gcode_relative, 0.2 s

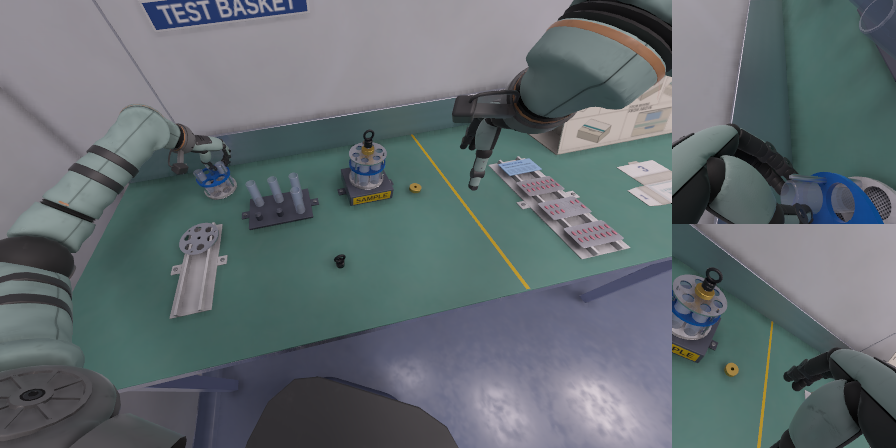R 527 -99 230, 0 0 -100, 100 0 0, 81, tips 13 -10 103, 18 89 104, 3 90 105. L 613 489 80, 16 27 -95, -87 50 -1, 18, tips 12 -22 104, 18 -53 105, 3 -53 105. Base. Camera 197 23 464, 57 19 -80, 24 -97 -6

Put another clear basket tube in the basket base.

T2 G91 G1 X0.0 Y0.0 Z0.0 A0.0 B0.0 C0.0 S5.0
T2 M100 (thumb) -1.2 14.0 3.1
T2 M100 (index) 0.8 -7.6 2.7
T2 M100 (middle) -0.2 -3.3 1.6
